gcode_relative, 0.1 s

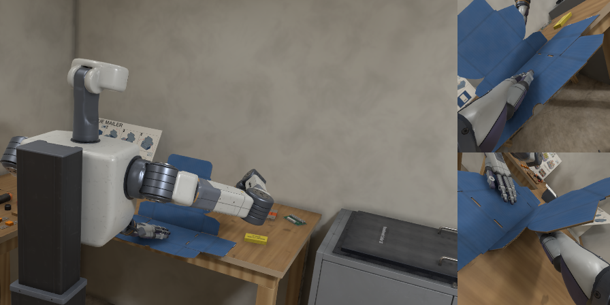R 600 -263 885, 8 11 -99, -4 99 10, 29, tips 55 104 74, 27 144 97, 4 153 102, -17 145 97, -39 121 88. L 361 -77 812, 24 -10 -97, -90 35 -25, 30, tips 55 -104 74, 27 -143 97, 4 -154 101, -18 -145 97, -39 -121 88. Base. Camera -1101 -705 1630, 94 24 -26, 27 -96 10

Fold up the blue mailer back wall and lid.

T1 G91 G1 X0.6 Y-0.1 Z-0.7
T2 G91 G1 X0.0 Y0.0 Z0.0 A0.0 B0.0 C0.0 S14.6
T2 M100 (index) 0.0 1.4 0.0
T2 M100 (middle) 0.0 1.2 0.8
